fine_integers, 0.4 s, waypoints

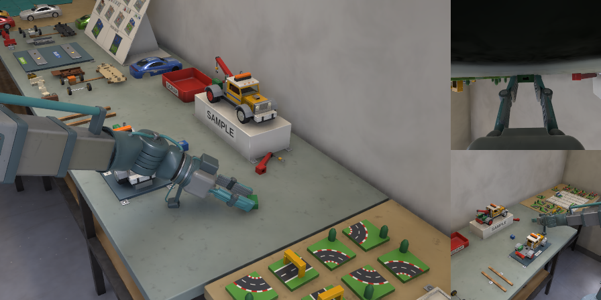R 267 -653 19, -20 -84 -50, 97 -23 0, 31. Base. Camera -474 -401 620, 82 -23 -53, -26 -96 1
26667,-65325,1865,17908,14225,-10319,3104,0,0,0

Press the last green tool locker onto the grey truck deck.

26708,-65268,2766,17965,14181,-10287,0,18,9,0
